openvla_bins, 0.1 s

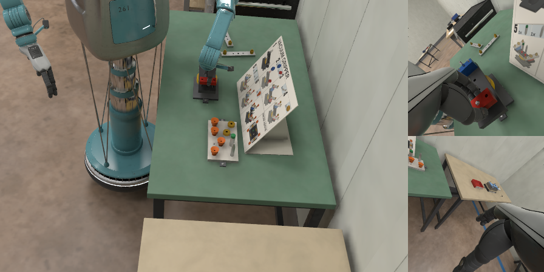R -524 -176 1554, -8 69 72, 58 62 -53, 96, tips 15 -12 123, 21 106 124, 4 106 125. L 19 -230 1916, -7 68 73, 2 73 -68, 25, tips 15 -27 124, 21 -66 125, 4 -68 125. Base. Camera 2198, 8 -69 -72

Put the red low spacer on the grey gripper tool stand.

128 128 128 128 128 128 255 128 128 128 128 128 128 128 128 128 128 129 129 128 128 128 25 128 128 128 128 128 128 128 128 128 128 128 128
